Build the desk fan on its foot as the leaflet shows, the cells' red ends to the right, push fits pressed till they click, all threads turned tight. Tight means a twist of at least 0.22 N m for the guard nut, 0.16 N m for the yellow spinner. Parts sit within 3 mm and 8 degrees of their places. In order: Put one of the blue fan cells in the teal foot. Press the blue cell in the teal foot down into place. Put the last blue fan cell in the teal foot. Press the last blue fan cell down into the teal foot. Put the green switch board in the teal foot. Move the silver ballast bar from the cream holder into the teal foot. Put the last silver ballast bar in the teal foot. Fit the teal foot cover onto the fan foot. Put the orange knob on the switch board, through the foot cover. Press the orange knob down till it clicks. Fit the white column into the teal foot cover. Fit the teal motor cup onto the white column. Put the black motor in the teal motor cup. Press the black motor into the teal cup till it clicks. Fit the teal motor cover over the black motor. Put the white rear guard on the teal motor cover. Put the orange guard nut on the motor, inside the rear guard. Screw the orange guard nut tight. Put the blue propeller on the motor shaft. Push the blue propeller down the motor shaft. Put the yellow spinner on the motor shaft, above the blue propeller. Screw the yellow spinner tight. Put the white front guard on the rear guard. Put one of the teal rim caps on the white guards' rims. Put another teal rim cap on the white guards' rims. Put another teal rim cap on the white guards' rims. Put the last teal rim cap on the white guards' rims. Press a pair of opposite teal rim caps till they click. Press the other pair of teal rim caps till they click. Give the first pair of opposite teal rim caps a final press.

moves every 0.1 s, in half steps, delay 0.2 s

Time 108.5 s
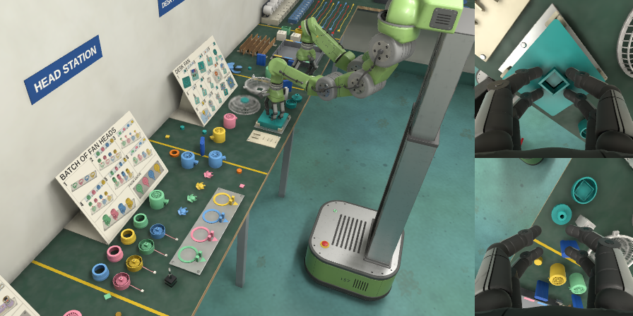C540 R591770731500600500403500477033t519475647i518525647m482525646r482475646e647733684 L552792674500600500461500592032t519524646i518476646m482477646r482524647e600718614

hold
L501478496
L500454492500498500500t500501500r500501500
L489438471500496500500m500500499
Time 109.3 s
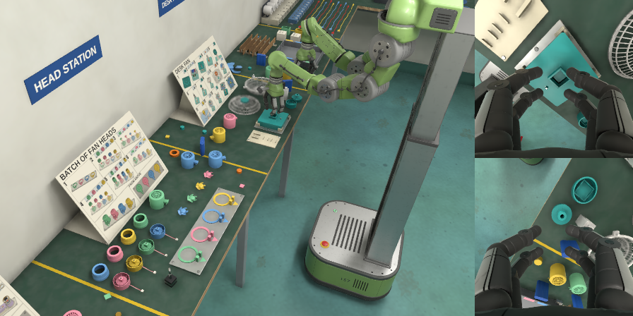C540 R591770731500600500403500477033t519475647i518525647m482525646r482475646e647733684 L549781668500600501458499591033t519525647i518476646m482476646r482524647e601718609

L458508396498486500500
L458508396498486500500
L457504398498488500500
L458502396498488500500
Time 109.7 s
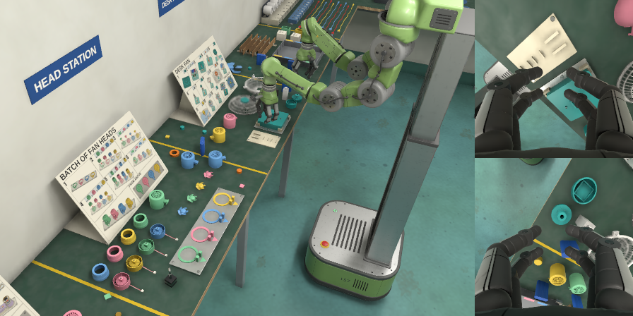C540 R591769731500600500403500477033t519475647i518525647m482525646r482475646e647733684 L540780646500600501450499586033t519525647i518476646m482476646r482524647e601721598

L460500396500488502500
L459496398500490502500
L459494398498492500500
L457490398
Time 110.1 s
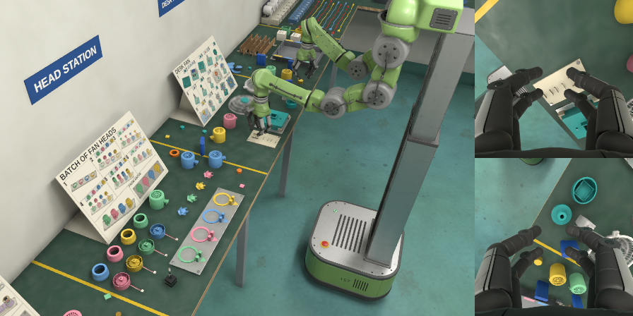C540 R591770731500600500403500477033t519475647i518525647m482525646r482475646e647733684 L530780624500600501442499581033t519525647i518476646m482476646r482524647e600722589

L459492398
L459506400
L462522407
L473544431
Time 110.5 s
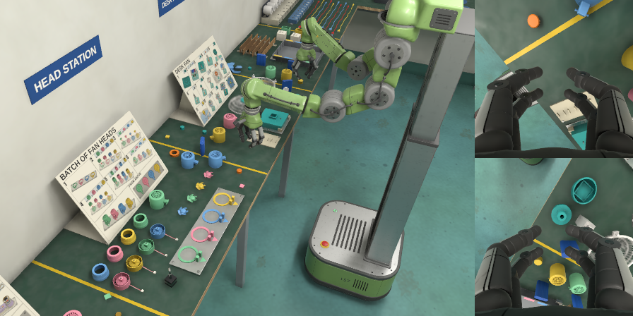C540 R591769731500600500403500477033t519475647i518525647m482525646r482475646e647733684 L521779601500600501439499579033t519525647i518476646m482476646r482524647e596720582

L486562460
L493560482
L499546496
L502524500
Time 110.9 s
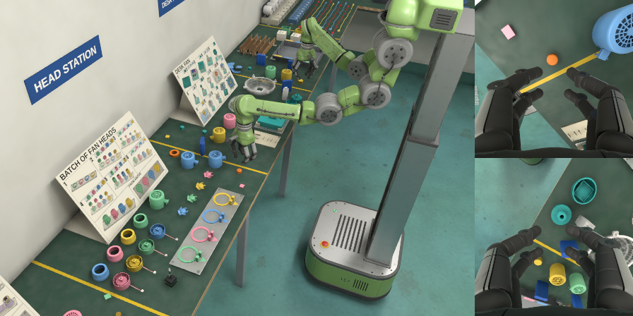C540 R591769731500600500403500477033t519475647i518525647m482525646r482475646e647733684 L514789586501600501439500579033t519525647i518476646m482476646r482524647e591721578

hold
hold
hold
hold
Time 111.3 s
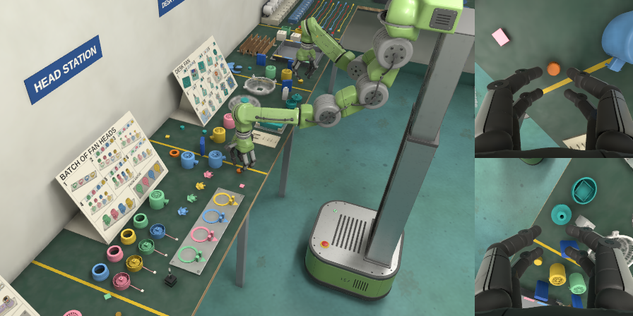C540 R591769731500600500403500477033t519475647i518525647m482525646r482475646e647733684 L514795585500600500439500579033t519525646i518476646m482476646r482524647e590722578

hold
L502500502
hold
hold
hold
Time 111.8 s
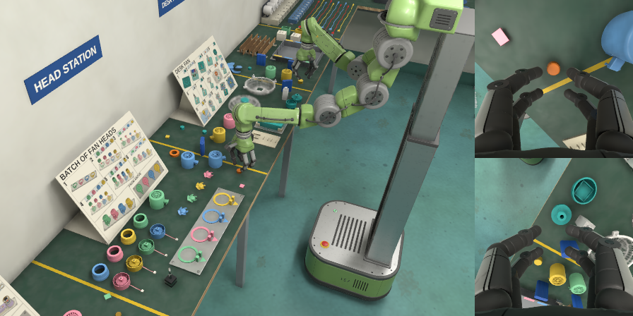C540 R591769731500600500403500477033t519475647i518525647m482525646r482475646e647733684 L514795585500600500439500579033t519525646i518476646m482476646r482524647e590722578

L506512499
L508526502
L506524501
L502516500
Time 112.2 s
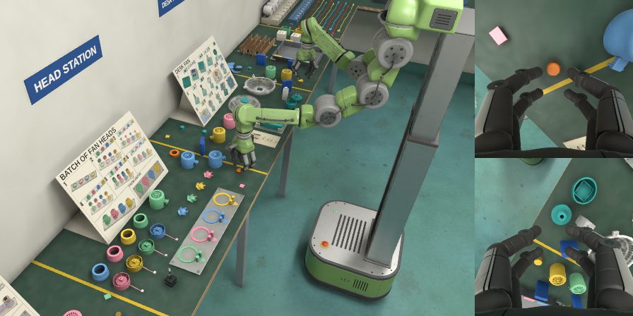C540 R591769731500600500403500477033t519475647i518525647m482525646r482475646e647733684 L514797586500600500439500579033t519525647i518476646m482476646r482524647e590722578

hold
hold
L504500499
Lt500495500i500504500m500504500r500495500
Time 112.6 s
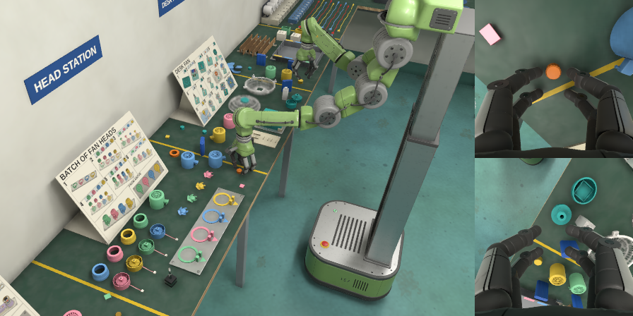C540 R591769731500600500403500477033t519475647i518525647m482525646r482475646e647733684 L514800586500600500439500579033t519525646i518476646m482476646r482524647e590723578

hold
Lt500495500i500504500m500504500r500495500
Lt500495500i500504500m500504500r500495500
Lt500495500i500504500m500504500r500495500
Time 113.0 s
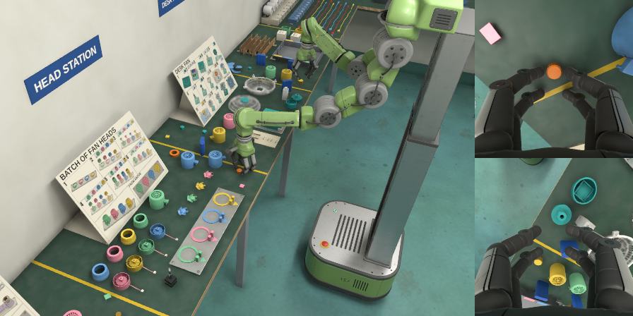C540 R591769731500600500403500477033t519475647i518525647m482525646r482475646e647733684 L515801586500600500439500579025t519520646i518479646m482479646r482521647e590723578

Lt500495500i500504500m500504500r500495500
Lt499500500i500499500m500504500r500495500
Lt500501500m500504501r500495500
Lm500504501r500495500
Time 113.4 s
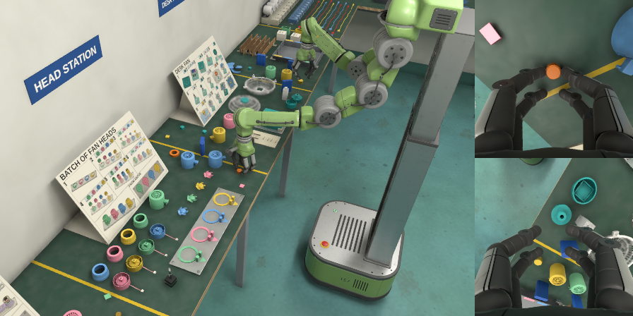C540 R591769731500600500403500477033t519475647i518525647m482525646r482475646e647733684 L515800586500600500439500579019t519516647i518481647m482483646r482515647e590723578

Li500501500m500505500r500495500
Lm500506500r500495500
Lm500506500r500495500
Lm500506500r500495500
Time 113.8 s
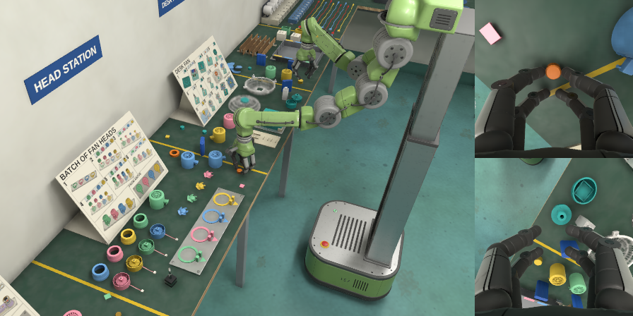C540 R591769731500600500403500477033t519475647i518525647m482525646r482475646e647733684 L515801586500600500439500579021t519518647i518480647m482488647r482510647e590723578

Lt500498499i500502499m500502499r500499499
Lt500489496i500514495m500513493r500487493
Lt500481492i500526489m500524486r500476486
Lt500477489i500533483m500530480r500469480
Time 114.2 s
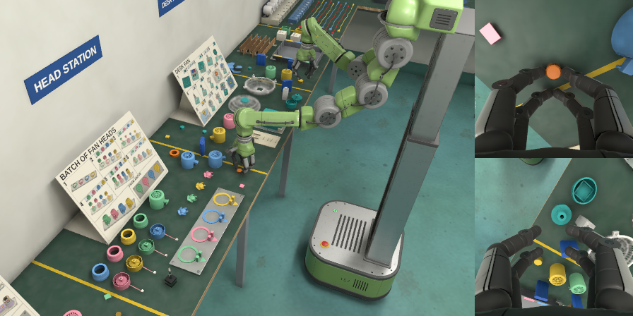C540 R591769731500600500403500477033t519475647i518525647m482525646r482475646e647733684 L515801586500600500439500579020t519517647i518481646m482492647r482506647e590723578

Li500532484m500529481r500471481
Li500531484
Lm500529482
hold
hold
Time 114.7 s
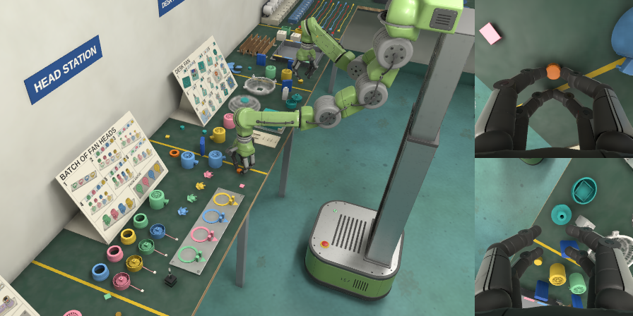C540 R591769731500600500403500477033t519475647i518525647m482525646r482475646e647733684 L515801586500600500439500579015t519515646i518483646m482494645r482504645e590723578

L505480507500504500500
L513464519500510500500
L532468545500522502500
L549480571500536500500
L558488587500548500500
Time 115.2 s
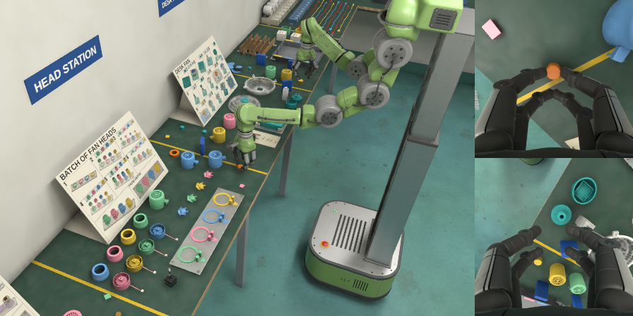C540 R591769731500600500403500477033t519475647i518525647m482525646r482475646e647733684 L516796589500600500443500582015t519515646i518483646m482494645r482504645e592723578

L559492591500554500500
L559492591500558498500
L559490591500558498500
L559490591500558500500
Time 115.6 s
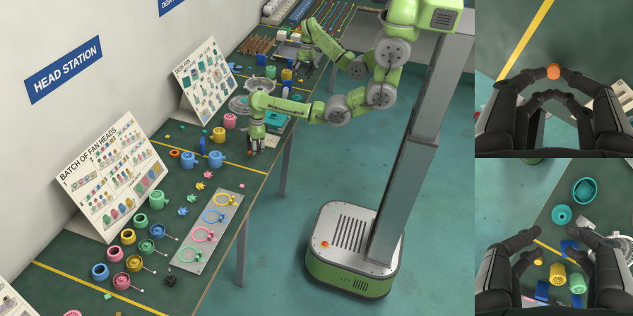C540 R591769731500600500403500477033t519475647i518525647m482525646r482475646e647733684 L529793608499600500478500597015t519515646i518483646m482494645r482504645e602725583

L559488591502556500500
L561484590502550498500
L561482590500542498500
L559480591502528498500
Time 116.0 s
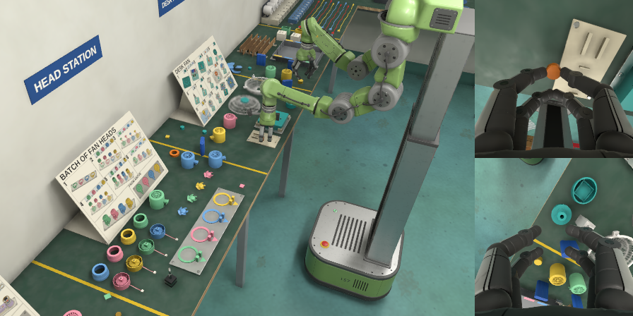C540 R591769731500600500403500477033t519475647i518525647m482525646r482475646e647733684 L542791629499600500521501598015t519515646i518483646m482494645r482504645e608725588

L557478591502512498500
L558478589
L558478587
L553482580
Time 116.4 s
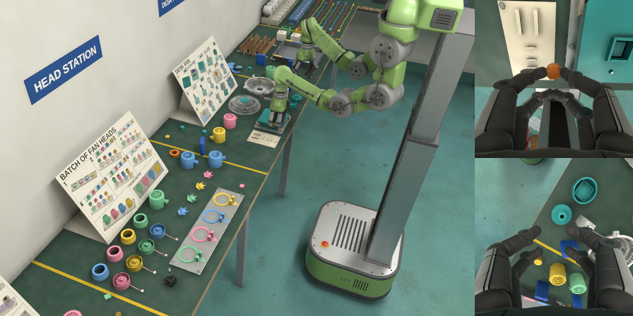C540 R591770731500600500403500477033t519475647i518525647m482525646r482475646e647733684 L555787649499600500538501593015t519515646i518483646m482494645r482504645e610724594

L545488570
L531504547
L518518524
L507514507
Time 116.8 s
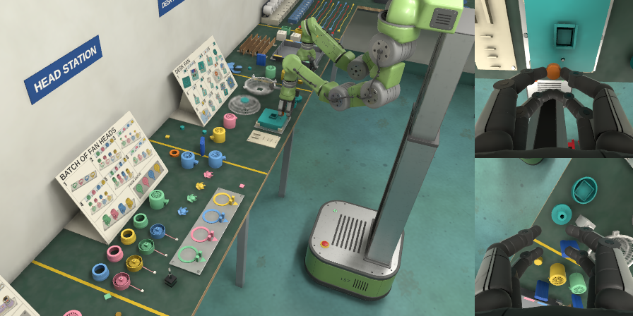C540 R591770731500600500403500477033t519475647i518525647m482525646r482475646e647733684 L566784666500600500537501593015t519515646i518483646m482494645r482504645e611722603

hold
hold
hold
hold
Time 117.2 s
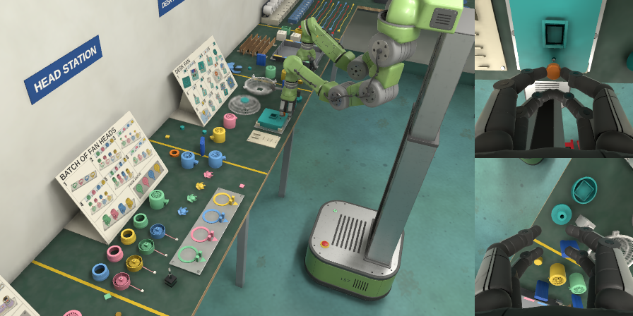C540 R591770731500600500403500477033t519475647i518525647m482525646r482475646e647733684 L567787668500600500537500593015t519515646i518483646m482494645r482504645e611722605

L502500498
L498506500
L489514504
L487516504
L492514500
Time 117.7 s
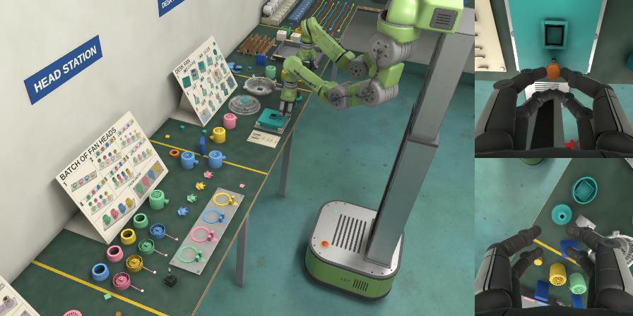C540 R591770731500600500403500477033t519475647i518525647m482525646r482475646e647733684 L567788669500600500537500593015t519515646i518483646m482494645r482504645e611722605

L498514498
L500512498
L503508496
hold
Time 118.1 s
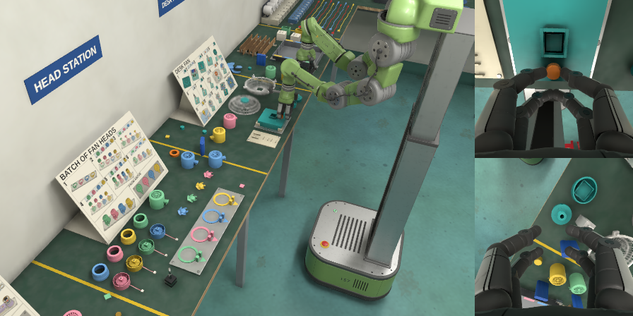C540 R591770731500600500403500477033t519475647i518525647m482525646r482475646e647733684 L565791669500600500537500593015t519515646i518483646m482494645r482504645e609722606

hold
hold
hold
hold
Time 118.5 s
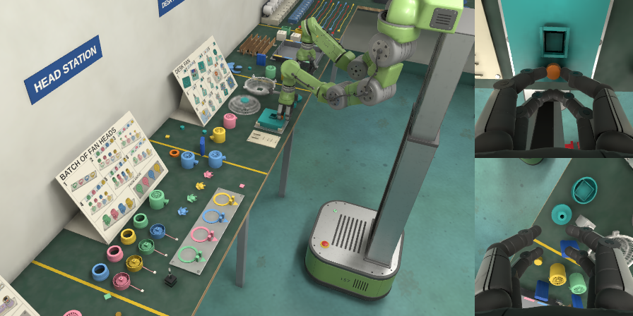C540 R591770731500600500403500477033t519475647i518525647m482525646r482475646e647733684 L565792669500600500537500593015t519515646i518483646m482494645r482504645e610723606

L501498496
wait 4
Lt500483492i500524489m500523487r500478487
Lt500494498i500509497m500508496r500492496
Lt500501500i500499500m500499500r500501500
Lt500501500i500499500m500499500r500501500
Lt500502500i500499500m500499500r500501500
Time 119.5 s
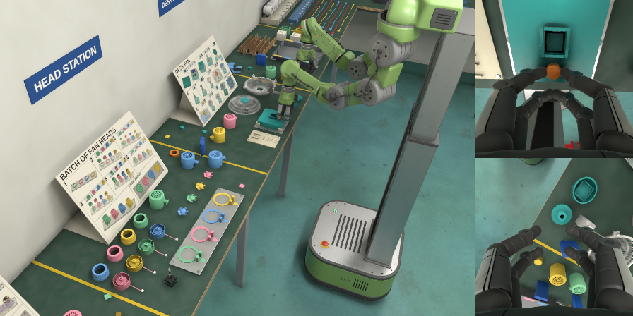C540 R591770731500600500403500477033t519475647i518525647m482525646r482475646e647733684 L565792669500600500537500593017t519515646i518483646m482493646r482505646e610723606

Lt500502500i500499500m500498500r500502500
Lt500506500i500495500m500493500r500507500
Li500494500m500489500r500513500
Lt500503500i500496500m500490500
Lt500499500i500499500m500493501r500509501
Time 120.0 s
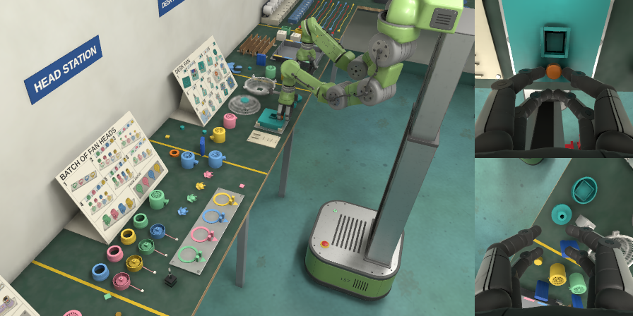C540 R591770731500600500403500477033t519475647i518525647m482525646r482475646e647733684 L565792669500600500537500593023t519519646i518480646m482490646r482508646e610723606

L500496498i500503500
L498484498
L497472495m500499500
L499478496
